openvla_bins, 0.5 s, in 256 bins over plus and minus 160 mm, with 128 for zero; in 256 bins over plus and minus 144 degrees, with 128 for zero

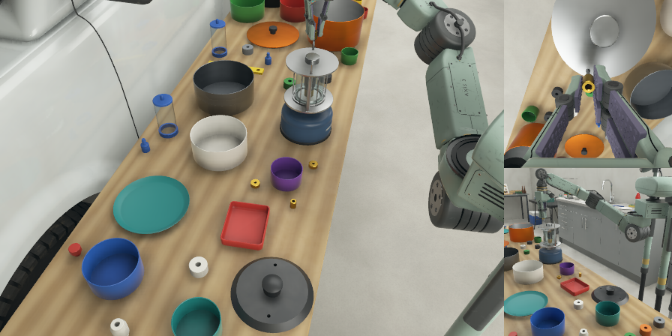R 168 -367 1141, 1 70 71, -98 15 -14, 13. Base. Camera 847, -1 -70 -71

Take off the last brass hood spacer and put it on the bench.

105 143 101 128 128 128 20 128 128 128
